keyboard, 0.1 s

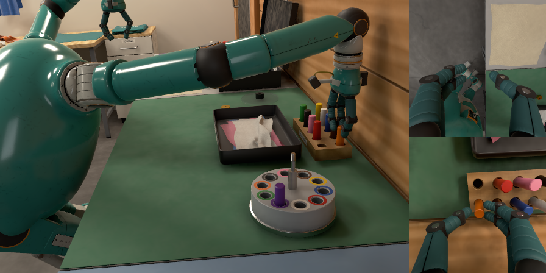R 299 359 816, 0 100 1, -4 -1 100, 22, tips 0 -20 146, 12 18 146, -12 19 147. L -348 201 1475, 0 100 1, 100 0 -7, 42, tips 0 30 146, 12 -29 147, -12 -29 146. Base. Camera 433, -3 40 92, 100 7 0

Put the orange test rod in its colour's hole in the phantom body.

R> f1
